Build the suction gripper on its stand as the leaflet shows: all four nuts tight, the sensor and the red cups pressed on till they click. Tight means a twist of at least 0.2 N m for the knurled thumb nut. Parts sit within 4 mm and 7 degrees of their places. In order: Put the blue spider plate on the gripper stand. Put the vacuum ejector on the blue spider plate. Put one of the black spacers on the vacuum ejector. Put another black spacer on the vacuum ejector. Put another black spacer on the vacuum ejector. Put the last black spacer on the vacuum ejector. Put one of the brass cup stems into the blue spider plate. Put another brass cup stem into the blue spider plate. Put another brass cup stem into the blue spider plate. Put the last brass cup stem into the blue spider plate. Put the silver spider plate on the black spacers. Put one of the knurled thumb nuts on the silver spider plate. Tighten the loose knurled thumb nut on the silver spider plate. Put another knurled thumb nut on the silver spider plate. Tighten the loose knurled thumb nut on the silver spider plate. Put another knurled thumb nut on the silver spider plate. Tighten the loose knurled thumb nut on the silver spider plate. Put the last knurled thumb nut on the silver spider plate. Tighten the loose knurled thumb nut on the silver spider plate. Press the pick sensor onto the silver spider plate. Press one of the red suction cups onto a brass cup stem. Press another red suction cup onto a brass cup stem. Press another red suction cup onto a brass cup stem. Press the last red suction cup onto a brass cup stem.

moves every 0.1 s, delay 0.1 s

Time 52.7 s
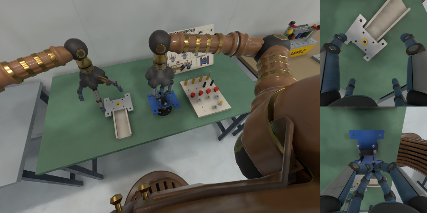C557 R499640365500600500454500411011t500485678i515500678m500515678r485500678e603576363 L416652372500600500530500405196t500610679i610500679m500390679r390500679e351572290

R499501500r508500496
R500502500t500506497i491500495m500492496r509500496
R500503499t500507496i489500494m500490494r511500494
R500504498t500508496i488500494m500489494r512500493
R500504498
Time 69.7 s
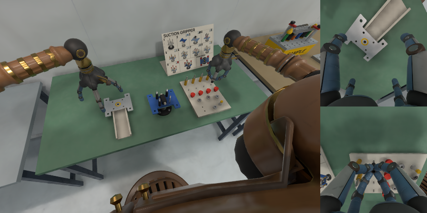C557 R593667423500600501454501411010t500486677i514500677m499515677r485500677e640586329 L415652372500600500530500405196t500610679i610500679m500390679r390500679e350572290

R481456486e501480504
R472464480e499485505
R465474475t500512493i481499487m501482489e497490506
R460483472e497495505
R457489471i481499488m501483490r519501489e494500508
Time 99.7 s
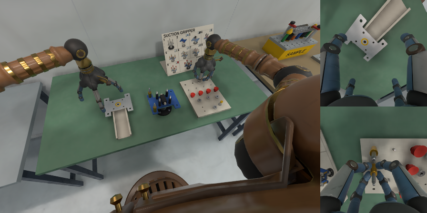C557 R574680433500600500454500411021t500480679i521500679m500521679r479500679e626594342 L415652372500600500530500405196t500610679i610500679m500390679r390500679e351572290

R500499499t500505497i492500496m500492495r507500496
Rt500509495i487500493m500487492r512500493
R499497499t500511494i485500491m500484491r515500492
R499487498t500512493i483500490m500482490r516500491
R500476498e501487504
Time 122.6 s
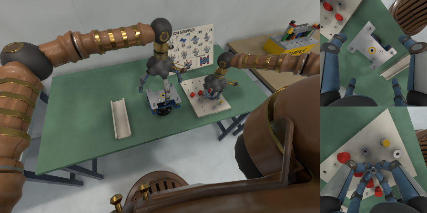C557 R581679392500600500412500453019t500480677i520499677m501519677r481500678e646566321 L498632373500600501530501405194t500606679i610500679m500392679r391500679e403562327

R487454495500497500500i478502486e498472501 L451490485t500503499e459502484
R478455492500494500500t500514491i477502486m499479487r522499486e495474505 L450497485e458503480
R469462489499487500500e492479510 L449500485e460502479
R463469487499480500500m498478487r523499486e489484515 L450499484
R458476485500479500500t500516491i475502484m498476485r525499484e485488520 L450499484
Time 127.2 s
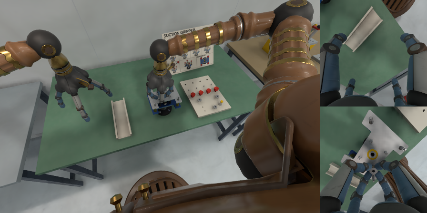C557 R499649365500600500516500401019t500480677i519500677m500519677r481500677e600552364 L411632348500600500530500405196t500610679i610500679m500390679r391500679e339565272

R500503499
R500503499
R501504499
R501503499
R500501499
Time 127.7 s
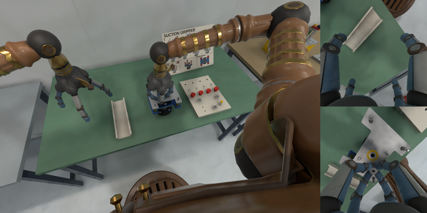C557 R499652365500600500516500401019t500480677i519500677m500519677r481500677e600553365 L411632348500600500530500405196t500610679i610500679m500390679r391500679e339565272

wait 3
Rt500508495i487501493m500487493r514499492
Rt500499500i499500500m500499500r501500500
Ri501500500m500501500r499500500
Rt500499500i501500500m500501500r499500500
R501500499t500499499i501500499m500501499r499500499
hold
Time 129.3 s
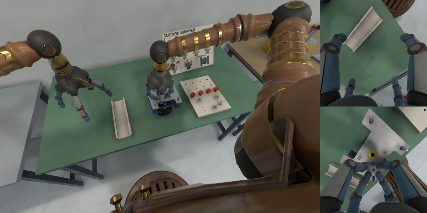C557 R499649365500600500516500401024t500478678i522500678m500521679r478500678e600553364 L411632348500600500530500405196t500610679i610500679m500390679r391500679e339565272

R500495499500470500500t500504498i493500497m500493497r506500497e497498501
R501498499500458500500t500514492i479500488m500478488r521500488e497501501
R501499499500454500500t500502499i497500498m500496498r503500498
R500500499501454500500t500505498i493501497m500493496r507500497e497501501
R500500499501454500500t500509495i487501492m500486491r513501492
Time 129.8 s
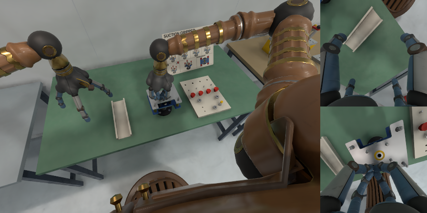C557 R499648365500600500573500432007t500485676i513499675m500512675r488499675e600551364 L411632348500600500530500405196t500610679i610500679m500390679r391500679e339566272

R500499499500464500500i487501492m500486491r513501492
R501499499500483500500t500494504i508501505m500508505r492501505e497500501
R501502499m500509505
R500506498
R500507498500511500500
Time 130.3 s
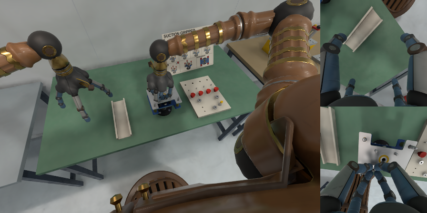C557 R499649365500600500595500468015t500482678i517500678m500517678r485500677e600551364 L411632348500600500530500405196t500610679i610500679m500390679r391500679e339566272

R501506500500530500500r494500503e499505501
R501506500500543500500r493499504e499504501
R501505500500547500500r492499505e500507501
R501505500500548500500r491499506e498508502
R502505500500548500500i502500501r490498506e497507502
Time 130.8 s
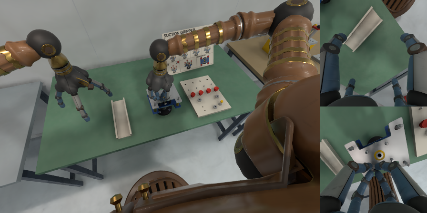C556 R499648366499600500556501417018t500481679i518500678m500519679r486501676e600551365 L411631348500600500530500405196t500610679i610500679m500390679r391500679e339565272

R502506499500548500500r489498506e499507501
R502506499500548500500r488498507e499507501
R502505499499547499500r486498507e498507502
R501506499499547499500r486498508e496507503
R501506499500548499500i499500500r485499508e496508503
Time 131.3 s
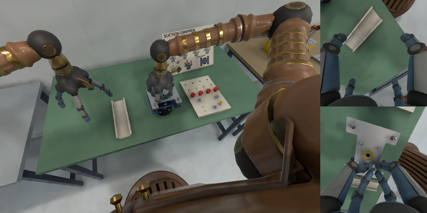C556 R499649366499600500470500405018t500481679i519500679m500519679r486500676e601553365 L411632348500600500530500405196t500610679i610500679m500390679r391500679e339565272

R501506499500548499500r484499508e498508502
R501506499499547500500r483499508e499508501
R502506499499547500500r482499509e499508501
R502506500499547499500r481499509e496507503
R501506499499547499500r480499509e496508503
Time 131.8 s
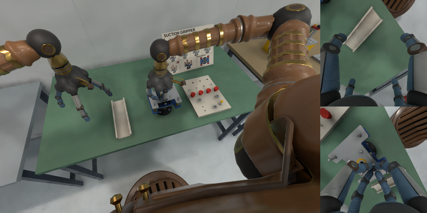C556 R499648366499600501406499465018t500481679i518500679m500519679r485500677e601555365 L411632348500600500530500405196t500610679i610500679m500390679r391500679e339565272

R501507499499548500500r479498509e499510501
R501507499499548500500e500510501
R501507499499547500500r478498509e498510502
R502507499499547500500r477498509e500511501
R502507499498548500500r477499509e499511501
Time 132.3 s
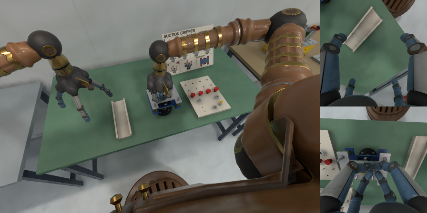C556 R499649366500600501414499551018t500481679i518500679m500519679r484500677e601558365 L411632348500600500530500405196t500610679i610500679m500390679r391500679e339566272

R502507499498548501500r476498510e500511500
R502507499499547501500r476498510e500509500
R501502499500547501500r507501497e500508500
R501503499500547500500r517501493
R501503499500547500500r517501493e499510500
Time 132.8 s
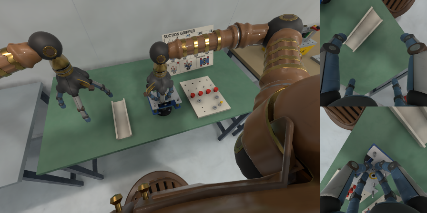C557 R499651365500600500487500599019t500481679i519500679m501519679r468499684e602562365 L411633348500600500530500405196t500610679i610500679m500390679r391500679e339566272

R501502499500547500500m499499500
R501502499500547500500e501509500
R501503499500547500500
R501502499500547500500m498499500r503500499e498506501
R501500499500537500500i500501499m498499499
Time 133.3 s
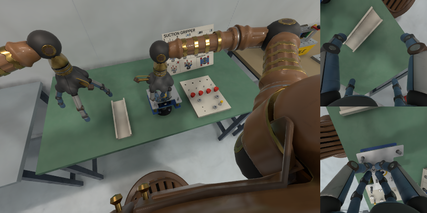C557 R499650365500600500569500572019t500481679i519500679m501519679r479500680e602564364 L411632348500600500530500405196t500610679i610500679m500390679r391500679e339565272

R501496499500518500500r503500498
R501495499500494500500i499501499r503501498
R500496499500470500500
R500498499500457500500i500500501m501500501r500500501e497495502
R500499499500454500500r499500501
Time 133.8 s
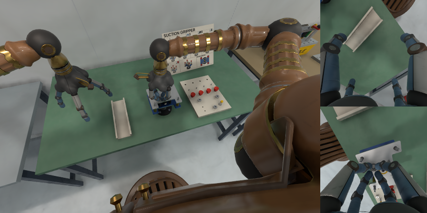C557 R499648365500600500565500576018t500481679i519500678m499518678r482500678e603564364 L411632348500600500530500405196t500610679i610500679m500390679r391500679e339565272

R500499499501454500500
R500500499501454500500
R500499499500453500500e498493501
R501499499500453499500
R500499499500454500500e498495501
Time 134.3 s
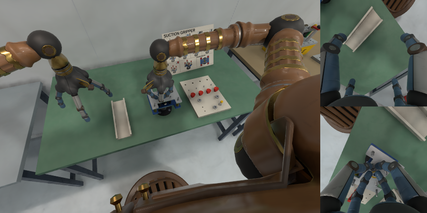C557 R499648365500600500481500598018t500481679i519500679m500519679r481500679e602560364 L411631347500600500530500405196t500610679i610500679m500390679r391500679e339565272

R500499498500454500500
R501500498500454500500e497497501
R500500499500454500500
R500499499500453500500e497497501
R500499499500453500500
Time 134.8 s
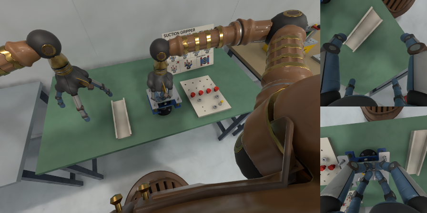C557 R499648365500600500411500546018t500481679i519500679m500519679r481500679e602558364 L411631348500600500530500405196t500610679i610500679m500390679r391500679e339565272

R500499499501454500500e497497501
R500500499501454500500
R500500499501454499500e497497502
R500499499500454499500
R500499499500454500500e498497501
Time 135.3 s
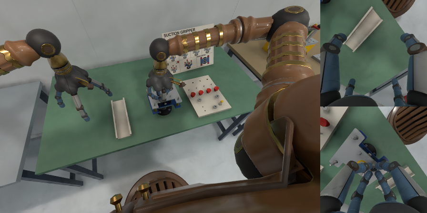C557 R499648365500600500409500460018t500481679i519500679m500519679r481500679e601556364 L411631348500600500530500405196t500610679i610500679m500390679r391500679e339565272

R500500499500454500500
R501499499500453500500e498498501
R501499499500453500500
R501499499501454500500e497498501
R500500499501454500500
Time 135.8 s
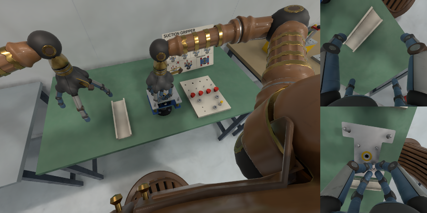C557 R499649365500600500475500403018t500481679i519500679m500519679r481500679e601555364 L411632348500600500530500405196t500610679i610500679m500390679r391500679e339566272

R500500499500454500500e497498501
R500500499500454500500
R500499499500454500500e497498501
R501498499500454500500
R501499499500454500500e498499501
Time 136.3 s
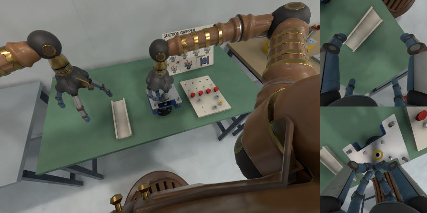C557 R499649365500600500560500420018t500481679i519500679m500519679r481500679e600554364 L411632348500600500530500405196t500610679i610500679m500390679r391500679e339565272

R500500499500454500500
R500499499501464500500
R501499499500483500500
R501499499
hold
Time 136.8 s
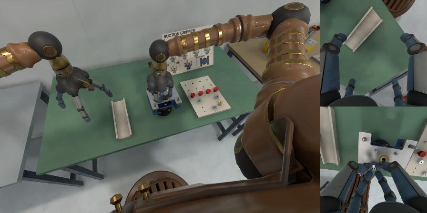C557 R499649365500600500595500468018t500481679i519500679m500519679r481500679e600554365 L411633348500600500530500405196t500610679i610500679m500390679r391500679e339566272

hold
R500504499
R500507499501503501500e497504501
R500505499501520501500e497503501
R501503499500538500500m500500499r500499500e498505501
R500503499499546500500
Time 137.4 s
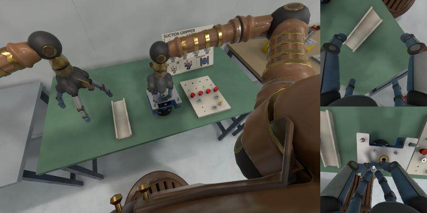C557 R499650365500600501590501456018t500482679i519500679m500519679r481501679e600554365 L411633348500600500530500405196t500610679i610500679m500390679r391500679e339566272

R500503499500547500500e500508501
R501503499500547500500i499500499
R501503499500547500500t500499500i499499499m499499500r500498500e500506501
R501503499500548500500
R500503499500548500500e498506502
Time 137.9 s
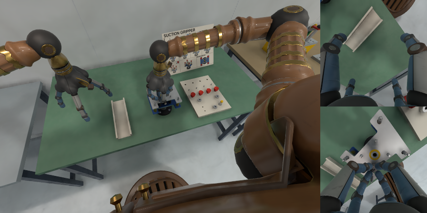C557 R499650365500600501523501403018t500482679i519500679m500519679r481501679e601556365 L411632348500600500530500405196t500610679i610500679m500390679r391500679e339565272

R500503499499547500500m499499500
R501503499500547500500e498507501
R501502499500547500500t500500501i499500500
R501502499500547500500e501507500
R501503499500547500500
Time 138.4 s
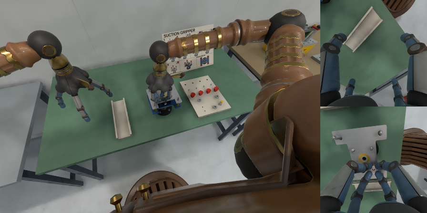C557 R499650365500600500438500422019t500481679i519500678m500519679r481500679e601558365 L411632348500600500530500405196t500610679i610500679m500390679r391500679e339565272

R501502499500547500500e500507501
R500503499499547501500
R500503499500547501500e498506501
R501502499500547500500r501499500
R501503499500547500500
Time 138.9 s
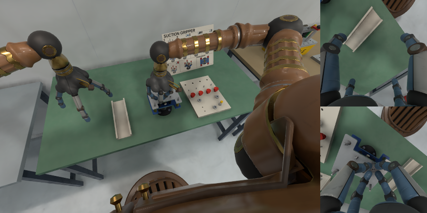C557 R499651365500600500400500500019t500481680i519500679m500519679r481500679e602562364 L411633348500600500530500405196t500610679i610500679m500390679r391500679e339566272

R500503499500548500500t500501499i499500500e500510501
R500503499500547500500m498498499
R501502499500547500500e500507501
R501502499499547501500r502500499
R501502499499547501500i498500500e501509499
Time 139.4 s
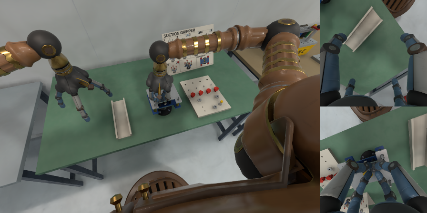C556 R499650366500600501438500578019t500480679i519500679m500519679r481499679e602564364 L411631348500600500530500405196t500610679i610500679m500390679r391500679e339565272

R501503499500547500500t500502499
R500503498500547500500e497508501
R500502499500547500500
R501502499500547500500m500498499
R501503499500548500500e499510500
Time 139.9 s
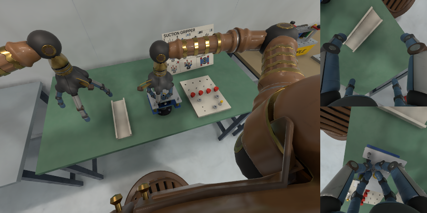C557 R499650366500600500522500598019t500481679i519500679m499519679r480500679e603568364 L411632348500600500530500405196t500610679i610500679m500390679r391500679e339565272

R501503499500548500500t500502499i498501499r503500499
R501502499500544500500
R501498499500527500500
R500495499500506500500t500503499e499497501
R500495499500482500500m500498500e499493501
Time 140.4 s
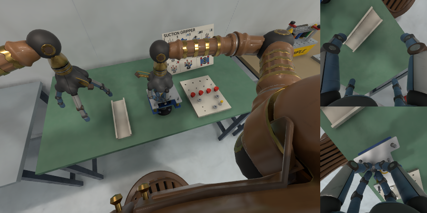C557 R499649365500600500584500555018t500481679i519500679m500519679r481500679e603573363 L411631348500600500530500405196t500610679i610500679m500390679r391500679e339565272

R500497498500463500500t500500501i500500499m500500501r501500500e499493501
R501499498500455500500i501500500r499500500
R500500499500453500500t500498500m501501500e498492502
R500499500501453500500t500499500
R500499499501454500500
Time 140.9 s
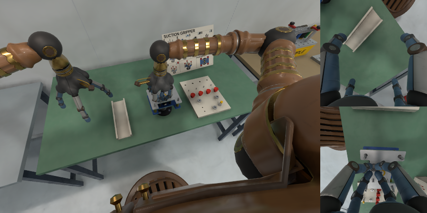C557 R499649365500600500534500594016t500482679i518500678m500518679r482500678e603569364 L411632348500600500530500405196t500610679i610500679m500390679r391500679e339566272

R500499499500454500500e499495501
R501499499500453499500
R501499499500453499500e496494502
R500500498500454500500
R500500499500454500500e498496502
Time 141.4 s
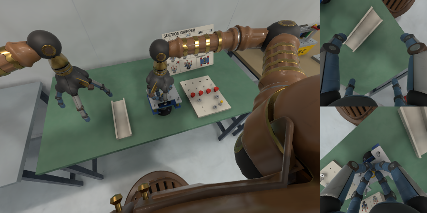C557 R499649365500600500447500585018t500481679i518500678m500518679r482500678e603565364 L411632348500600500530500405196t500610679i610500679m500390679r391500679e339565272

R500499499500454500500
R500499499500454500500e498495501
R500499499500454500500
R500499499501454500500e498495501
R500499499501454500500
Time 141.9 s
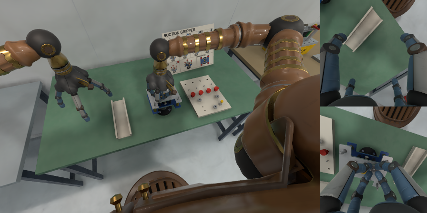C557 R499648365500600500401500512018t500481679i518500678m500518679r482500678e602562364 L411631347500600500530500405196t500610679i610500679m500390679r391500679e339565272

R500500498500453499500
R500500499500453499500e497497502
R500499499500454500500
R501499499500454500500e497494501
R501499499501454500500
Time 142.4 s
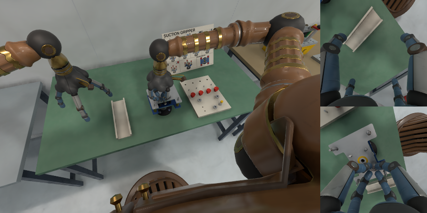C557 R499649365500600500429500430018t500481679i518500678m500519679r482500678e602560364 L411632348500600500530500405196t500610679i610500679m500390679r391500679e339565272

R500499499501454500500
R500500498500454500500e497498501
R500499499500453500500
R500499499500453500500e497497501
R501499499500454500500
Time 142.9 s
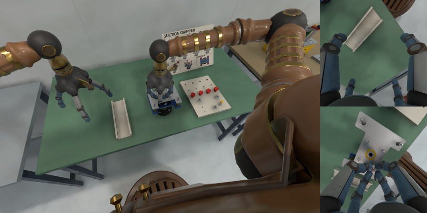C557 R499649365500600500511500401018t500481679i518500678m500519679r482500678e601558364 L411632348500600500530500405196t500610679i610500679m500390679r391500679e339565272

R501499499500454500500e497497501
R500499499501454500500
R500500499501454500500
R501501499500457500500e499500500
R501504499500474500500
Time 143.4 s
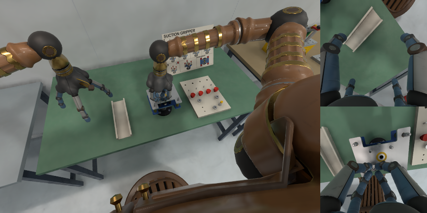C557 R499649365500600501584500446018t500481679i518500678m500519679r482500678e601557365 L411633348500600500530500405196t500610679i610500679m500390679r391500679e339566272

R500506499500495500500
R500504499500519500500r499500501
R500504499500538500500e498506502
R500504499500546501500i501499500m499500500e498505501
R501503499500548501500
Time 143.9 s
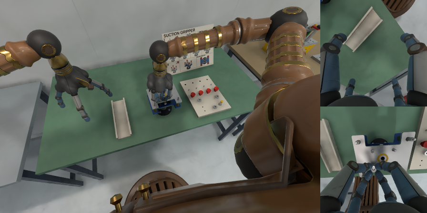C557 R499650365500600500581500442017t500482679i518500679m501519679r482500678e601557365 L411632348500600500530500405196t500610679i610500679m500390679r391500679e339566272

R501503499500548500500i501499501m498500500r498499501
R500503499499548500500t500499500e499510501
R500503499499548500500i500500501r498499501
R501503499500547500500e499507501
R501503499500547500500
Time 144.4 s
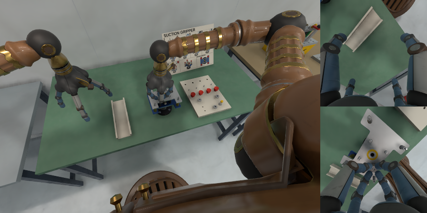C557 R499649365500600500505500400018t500481678i519500679m500519679r481500679e602559365 L411631348500600500530500405196t500610679i610500679m500390679r391500679e339565272

R500503499500548500500e499509501
R500503499500548500500
R500502499500548500500e500506501
R501503500499548500500t500500501i500501500
R501503499499547500500r500499500
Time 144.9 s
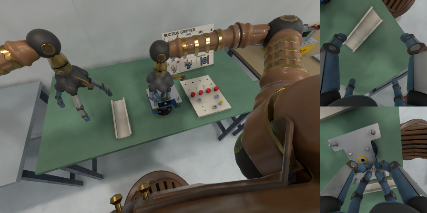C557 R499650365500600501425500434019t500481679i519499679m500519679r480500679e602562364 L411631348500600500530500405196t500610679i610500679m500390679r391500679e339565272

R500502499500547500500e498509501
R500503499500548500500t500501500r501499500
R500502499500548500500m499499500e501510500
R501502499500548500500r502499500
R501503499500547500500e500509500
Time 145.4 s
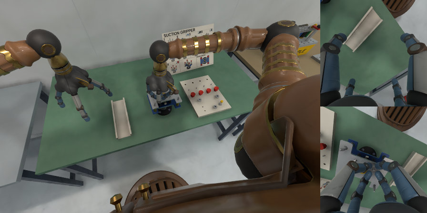C557 R499650365500600500402500518019t500481680i519500679m500519679r480500680e603567364 L411632348500600500530500405196t500610679i610500679m500390679r391500679e339565272

R500503499500547500500i499501500m499498500
R500503499500548500500t500501499r502500499e501510500
R501503499500548501500
R501503499500548501500e499511499
R501503499500548500500m499498499r503500498
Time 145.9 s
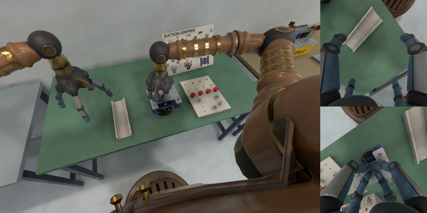C556 R499651365500600501452499588019t500481679i519500679m500519680r480500680e603571364 L411632348500600500530500405196t500610679i610500679m500390679r391500679e339566272

R501503499499547500500i499501499e498510500
R501503499499547500500t500502499
R501502499500548500500
R501502499500548500500e498512499
R501502499500548500500
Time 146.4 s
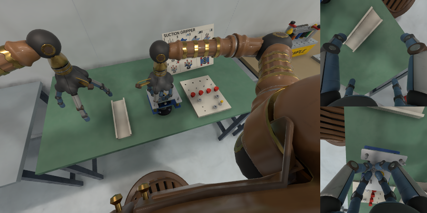C557 R499650365500600500539500592019t500481679i519500679m500519679r481500679e603575363 L411631348500600500530500405196t500610679i610500679m500390679r391500679e339565272

R501502499500545500500r503499499
R501502499500528500500i498500500e500509499
Rm499497499
Ri498500499
R500502499500501500500r504500499
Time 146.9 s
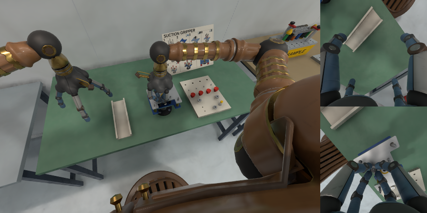C557 R499651365500600500584500554019t500481679i519500679m500519679r481500679e603580362 L411632348500600500530500405196t500610679i610500679m500390679r391500679e339565272

Ri498501499
Rm499497498r504500498
R501498499
R501494499500497500500t500503499i497501499
R500495499500481500500
R500498499500463500500t500500501i500499500m500501501r499500500e499491502
R500499499500455500500t500498500m501502501r498500501
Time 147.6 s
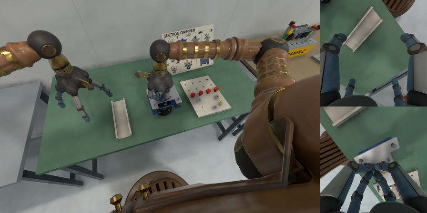C557 R499649365500600500577500564014t500483678i517501678m499517677r484500678e603579362 L411632348500600500530500405196t500610679i610500679m500390679r391500679e339565272

R500499499501454500500t500498500m501502501e499490502
R501499499501454500500t500499500i501500500r498500501
R501499499500453500500
R500499499500453500500e497491502
R500500499500454500500
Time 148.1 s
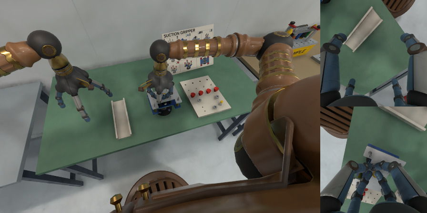C557 R499649365500600500499500600017t500481679i518500678m500518679r482500679e604574363 L411632348500600500530500405196t500610679i610500679m500390679r391500679e339565272

R500500499500454499500
R500499499500454500500e496492502
R500499499500454500500
R501499499500454500500
R500499499500453500500e499495501
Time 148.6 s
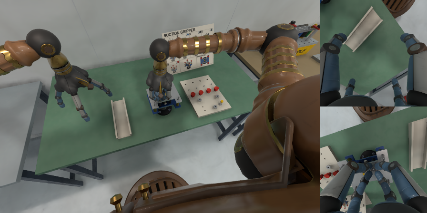C557 R499648365500600500421500562017t500481679i518500678m500518679r481500679e603568364 L411631348500600500530500405196t500610679i610500679m500390679r391500679e339565272

R500499499501453500500
R500500499501454500500e496491502
R501500498500454499500
R500498499500454499500
R500499499500454500500e498497502
